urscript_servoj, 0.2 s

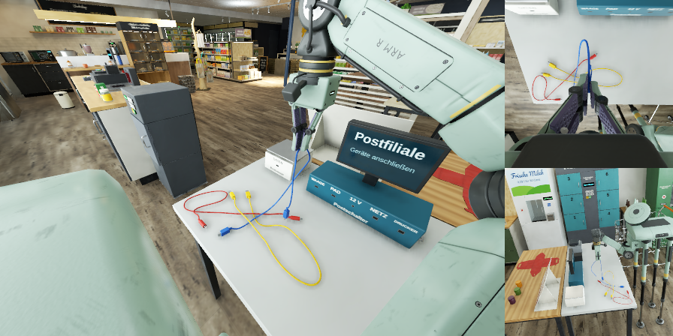R joints 18 122 -61 88 -55 115 -93, 566 252 281, 1 0 -100, -1 -100 0, 3. Torso joints 579. Base. Camera 217 63 475, 57 59 -58, 72 -69 0
servoj([0.3168, 2.1349, -1.0655, 1.5339, -0.9653, 2.0112, -1.6304])
rq_move(249)
set_torso([0.579])
set_base([0.000, 0.000, 0.0000])

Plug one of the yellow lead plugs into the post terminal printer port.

rq_move(255)
set_base([0.000, 0.000, 0.0001])
